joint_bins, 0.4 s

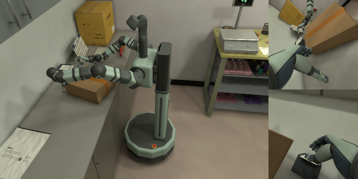R joints 92 36 58 84 -36 13 -65, 677 -58 915, 56 69 -46, 59 6 80, 23, tips 13 22 104, 18 57 106, 3 57 105, -10 57 102. L joints 141 34 0 57 -39 -81 -58, 536 358 1006, -3 9 -100, -26 96 9, 81, tips 13 11 103, 18 -89 104, 3 -90 105, -11 -90 103. Torso joints 592. Base. Camera -238 1304 1895, 21 -74 -64, -97 -24 -4

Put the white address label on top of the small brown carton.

109 108 129 84 120 113 139 87 128 127 128 128 129 128 128 129 128 128 129 128 129 128 127 129 128 128 128 255 128 128 128 128 128 128 128 128 128 128 128 128 128 128 128 128
